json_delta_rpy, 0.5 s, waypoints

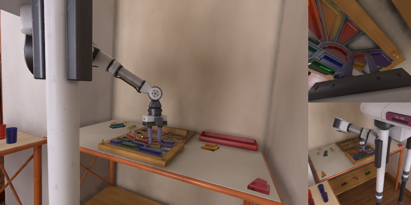R 657 -165 37, -8 -8 -99, 70 -71 0, 37. Base. Camera -113 -375 297, 96 28 -10, 29 -96 6

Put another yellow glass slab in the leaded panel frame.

{"arm": {"position": {"x": 17.2, "y": -57.5, "z": 40.0}, "rotation": {"roll": 0.6, "pitch": -0.6, "yaw": 4.7}, "grip": 0.49}, "base": {"forward": -0.2, "left": 0.0, "turn_left": 0.0}}
